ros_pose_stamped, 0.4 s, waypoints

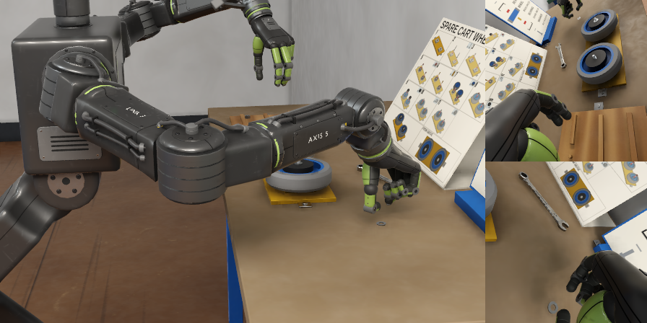R 541 -248 18, 1 1 -100, 74 67 2, 13, tips 17 27 106, 17 67 108, 6 43 75, -10 40 66, -21 39 59. L 421 324 131, -1 -1 -100, -50 87 0, 64, tips 15 -7 125, 24 -87 125, 6 -86 126, -10 -41 65, -21 -39 60. Base. Camera 200 -1458 508, 8 95 -31, 100 -9 -2
right_pose: {position: {x: 0.5413, y: -0.2475, z: 0.0178}, orientation: {x: 0.404, y: 0.915, z: 0.007, w: 0.002}}
right_gripper: {position: 0.0127}
right_thumb: {thumb_x: 0.0168, thumb_y: 0.0273, thumb_z: 0.1061}
right_index: {index_x: 0.0172, index_y: 0.0667, index_z: 0.1080}
right_middle: {middle_x: 0.0063, middle_y: 0.0433, middle_z: 0.0746}
right_ring: {ring_x: -0.0098, ring_y: 0.0401, ring_z: 0.0660}
right_little: {little_x: -0.0212, little_y: 0.0392, little_z: 0.0595}
left_pose: {position: {x: 0.4210, y: 0.3240, z: 0.1314}, orientation: {x: 0.260, y: -0.966, z: 0.004, w: 0.004}}
left_gripper: {position: 0.0642}
left_thumb: {thumb_x: 0.0145, thumb_y: -0.0073, thumb_z: 0.1247}
left_index: {index_x: 0.0238, index_y: -0.0865, index_z: 0.1255}
left_middle: {middle_x: 0.0063, middle_y: -0.0865, middle_z: 0.1257}
left_ring: {ring_x: -0.0099, ring_y: -0.0407, ring_z: 0.0654}
left_little: {little_x: -0.0213, little_y: -0.0387, little_z: 0.0595}
base: {forward: 0.0000, left: 0.0000, turn_left: 0.000}

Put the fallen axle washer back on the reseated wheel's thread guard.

right_pose: {position: {x: 0.5413, y: -0.2475, z: 0.0179}, orientation: {x: 0.405, y: 0.914, z: 0.008, w: 0.003}}
right_thumb: {thumb_x: 0.0167, thumb_y: 0.0271, thumb_z: 0.1061}
right_index: {index_x: 0.0170, index_y: 0.0667, index_z: 0.1079}
right_ring: {ring_x: -0.0098, ring_y: 0.0401, ring_z: 0.0661}
right_little: {little_x: -0.0209, little_y: 0.0388, little_z: 0.0589}
left_pose: {position: {x: 0.4191, y: 0.3793, z: 0.1312}, orientation: {x: 0.264, y: -0.965, z: -0.001, w: 0.001}}
left_gripper: {position: 0.0646}
left_thumb: {thumb_x: 0.0146, thumb_y: -0.0074, thumb_z: 0.1247}
left_index: {index_x: 0.0238, index_y: -0.0873, index_z: 0.1254}
left_middle: {middle_x: 0.0062, middle_y: -0.0867, middle_z: 0.1258}
left_ring: {ring_x: -0.0099, ring_y: -0.0408, ring_z: 0.0647}
left_little: {little_x: -0.0209, little_y: -0.0388, little_z: 0.0595}
base: {forward: -0.0001, left: 0.0001, turn_left: 0.000}
